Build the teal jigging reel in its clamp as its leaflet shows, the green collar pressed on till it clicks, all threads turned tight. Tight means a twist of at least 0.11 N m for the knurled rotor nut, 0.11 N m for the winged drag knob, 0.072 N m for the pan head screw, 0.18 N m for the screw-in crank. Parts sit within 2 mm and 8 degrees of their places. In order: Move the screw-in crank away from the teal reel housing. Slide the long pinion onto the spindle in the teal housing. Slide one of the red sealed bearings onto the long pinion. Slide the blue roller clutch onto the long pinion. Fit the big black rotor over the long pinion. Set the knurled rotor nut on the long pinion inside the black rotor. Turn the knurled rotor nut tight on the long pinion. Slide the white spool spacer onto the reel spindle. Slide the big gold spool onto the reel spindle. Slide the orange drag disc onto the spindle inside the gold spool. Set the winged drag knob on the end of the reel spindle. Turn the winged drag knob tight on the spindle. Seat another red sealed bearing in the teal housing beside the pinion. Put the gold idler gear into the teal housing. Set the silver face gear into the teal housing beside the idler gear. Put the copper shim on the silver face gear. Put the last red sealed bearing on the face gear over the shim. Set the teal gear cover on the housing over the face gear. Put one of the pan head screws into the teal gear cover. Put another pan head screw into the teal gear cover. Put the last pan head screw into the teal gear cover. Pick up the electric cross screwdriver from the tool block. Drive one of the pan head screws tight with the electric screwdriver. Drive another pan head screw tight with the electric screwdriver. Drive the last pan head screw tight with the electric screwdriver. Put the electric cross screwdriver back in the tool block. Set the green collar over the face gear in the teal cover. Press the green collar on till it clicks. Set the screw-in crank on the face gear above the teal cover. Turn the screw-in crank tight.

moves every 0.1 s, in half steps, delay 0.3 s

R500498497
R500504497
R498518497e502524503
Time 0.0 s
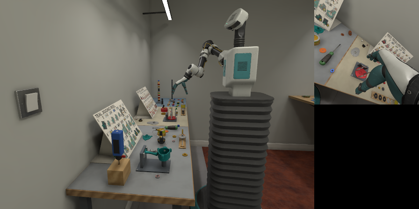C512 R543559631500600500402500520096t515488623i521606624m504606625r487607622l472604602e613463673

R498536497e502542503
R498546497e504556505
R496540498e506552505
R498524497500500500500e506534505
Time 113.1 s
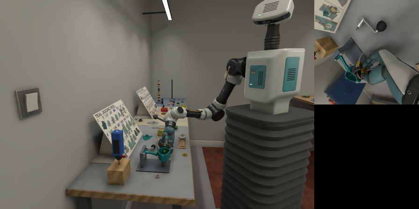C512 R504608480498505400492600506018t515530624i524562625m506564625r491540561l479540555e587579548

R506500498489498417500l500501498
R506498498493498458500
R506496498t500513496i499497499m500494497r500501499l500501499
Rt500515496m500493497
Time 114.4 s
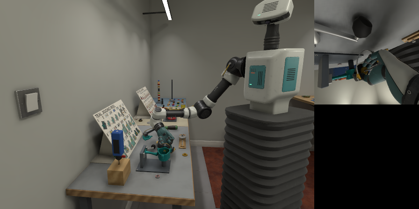C512 R504608480500497400551586497023t516528624i524565625m506567625r491541556l478542551e574575543

R505492496517500623500t499503500i499500501m500498500r499499505l501498504
R505492496518502625500t499505500i499497501m500496500r499499510l501497509
R505494496517502623500i499496500m500496500
R504494499514502593500t499500500i500494500m500498500l500499504
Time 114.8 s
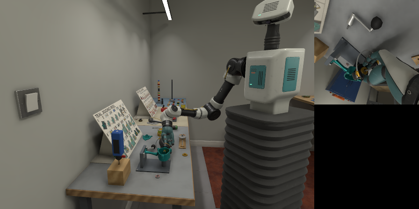C512 R505608480498508400477597508025t516527624i525566625m506567625r491541556l478542551e594580549

R500496500508502547500t500504499i500497499
R499498498497502482500t501512497i499493498m500495498r500501498l500500498
R496498498488500426500t501517495i498491497m500492497r500500497
R494500499484500391500t501513496i499493498m500494498r500500497l501500497
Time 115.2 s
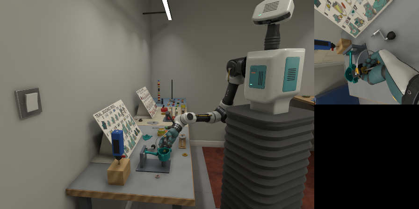C512 R505608480490514402420558516021t515529625i524564626m506565626r490540566l479539560e609583546

R496502501484500378500t502514496r500500497l501501497
R497504500483500377500t503516495i499492497m499493497r500500497
R500504500483498377500t504519494m499492497r500500497l500500498
R502502499484498381500r500500497l500500498
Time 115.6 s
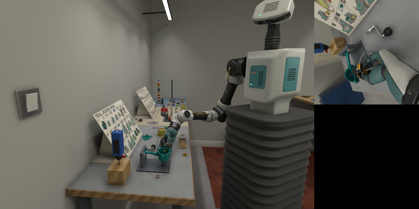C512 R505608480495510401458590511018t514530624i524563625m507564625r490540563l479539557e594580549

R503502500483498387500m500493497l500500498
R504500499486498410500t502511497i499496499m500496499r500500499l500500499
R504498499493498448500t500501500i500499500m500499500r500500501l500500501
R502496499502498499500t500498500i500502500m500502500
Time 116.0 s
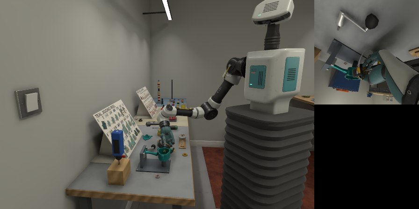C512 R504608480499499400537593499017t514530624i524562625m506563625r490540559l479540554e574575543

R502494499509500551500t500496500i500504500m500504500
R502492499513500589500i500503500
R504492499516500609500
R503492498516500616500i500501500m500499500r500500501l501500501
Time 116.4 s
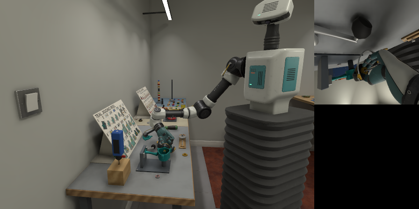C512 R504608480500496400559581497021t514528625i525564625m506565625r490540560l478540554e571574541

R503492498517500621500m500499500r500500502l500500502
R505492496517500623500t501506500i499495500m500495500r500500506l500499505
R505494496517502623500i499495500
R505496496516502616500t501506500i499495500m501500500
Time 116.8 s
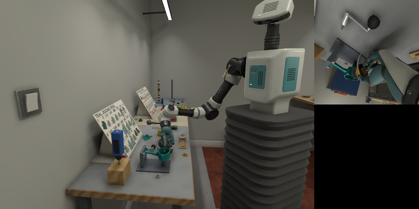C512 R505608480499507400490599507026t514526624i525566625m506567625r490540561l479540555e590579548

R502496499511502577500t501503499i499498499m500498499
R499496498504502528500t501510497i499494498m500494498r500500498l501500498
R496498498493502462500t502516495i499491497m500490496r500500497
R496500498486502413500t502518494i499490497m500490496r500500497l501501497
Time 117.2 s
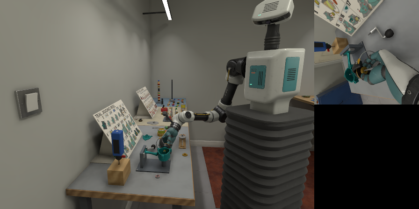C512 R505608480491514401423562516020t514530625i524564626m506566626r490540566l478539559e608583546

R496502498482500385500r500500497
R497504500483500377500r500500497l501500498
R500504500484498374500r500500497l500500498
R500504500482498375500t504519494r500500497l500500498
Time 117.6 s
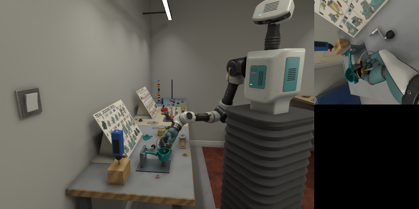C512 R505608480494511401445583513018t513531624i524563625m507564625r490540563l479540557e598581548

R502502499482498382500
R503502498485498388500t503517495i498494498m499493497r500500498l500500498
R503498498489498417500t502508498i499497499m500497499r500500499l500500499
Rt500499500i500501500m500501500r500500501l500500501
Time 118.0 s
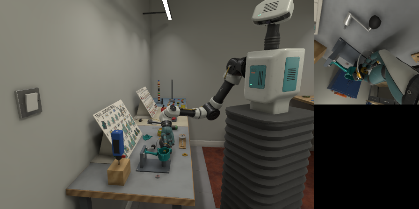C512 R504608480499501400524597501018t514530624i524562625m506563625r490540559l479540554e577576545

R502496499502500516500t500497500i501502500m501502500
R502494499509500564500t500496500i500503500m500503500
R503492500516500596500
R504490499518500612500
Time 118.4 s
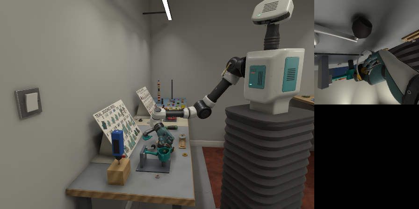C512 R504609480499495400564577495020t513528624i524563625m506565625r490540559l479540554e570573540

R503490498518500618500t501500500i500501500r500500501l500500501
R505492496516500622500i500502500r500500502l500500502
R505494496516500622500t502506500i500496500m500495500r500500506l501499505
R506494498517502623500i500496500
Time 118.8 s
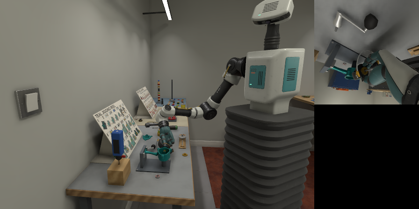C512 R504608480500505400504600505026t513525624i524566625m506567625r490540560l478540554e587578548

R504496499516502606500t501500500i500496500m500501500
R502496499509502564500t500503499i499499500m500498499
R499498498502502509500t501510497i499496498m500495497r500501498l500501498
R498502497490502445500t501517495i498493498m500491497r500500497l500500497
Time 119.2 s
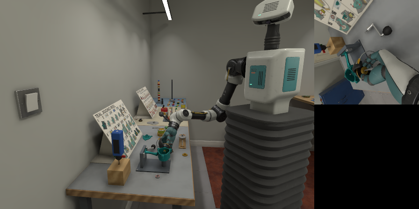C512 R505608480492513401430570515021t515529625i524564625m506565626r490540566l479539559e607583547

R496502498484500401500t501517495i499492498m500491497l501500497
R497504500483500379500i499492498r500500497l501500497
R497504500485500375500r500500497
R500504500483498377500t502517495l500500498
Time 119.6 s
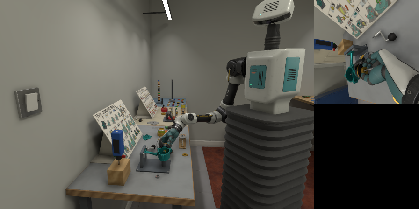C512 R505608480492512401434574514018t515531624i524563625m506565625r491540564l479539557e601582548

R502504499482498378500i499494498r499500497l500500498
R503504498484498384500
R504502499485498395500t502518494r500501497l500501498
R506498498492498433500
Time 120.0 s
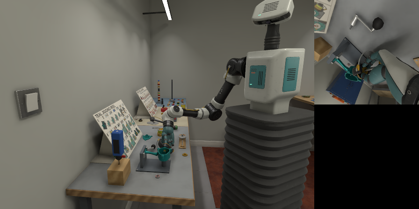C512 R504608480499503400510599503018t515530624i524562625m507564625r491540560l479539554e580577546

R506496498495498471500
Rr499501499l500501499
hold
hold
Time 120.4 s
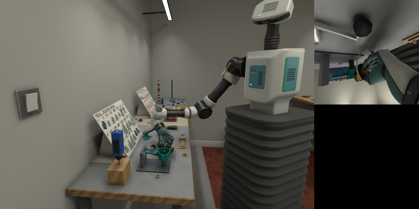C512 R504608480499495400563577495018t515530624i524562625m507564625r491541557l479540552e569572540

R503498498t501516495i498494498m499494498r500501499
R503498498502500506500t500507498i499497499m500497499r500501500
R503496498507500538500t500499500i500501500m500501500r500499500
R502494499512500574500t500497500i501503500m500503500r500499500
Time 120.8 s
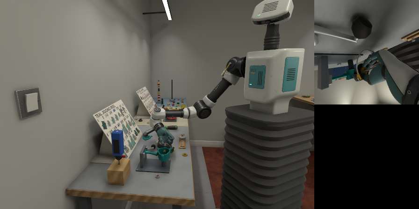C512 R504608480499494400564576495018t516530624i524563625m506564625r490542556l478541551e568572540

R502492499515500602500m500503500
R503492498516500616500i500502500
R505490496517500621500
R505492496517500623500t499500500m500499500r500500502l500499502
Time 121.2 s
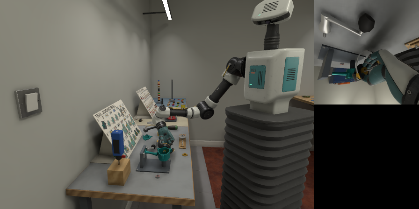C512 R504608480500501400528596501023t516527624i525565625m506567625r490541556l478541551e578576545

R505492496517502623500t499504500i499496500m500496500r500499510l501498508
R505494496517502623500
R503496498514502593500t500504500i500496500m500501500
R502496499508502549500t500503499i500498499m500498499r500501501
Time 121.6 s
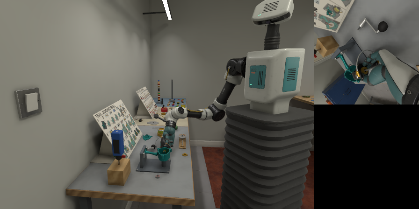C512 R505608480495511401449585512022t515528624i524565625m506566625r490540560l479540554e599582548

R499498498497502487500t500509497i499495498m500494498r500501498l500500499
R496500498489500430500t501516495i498492497m500490496r500500497l500500497
R494502499484500394500i498491497r500500497
R497502500483500379500t503516495i499492498r500500497l501501497
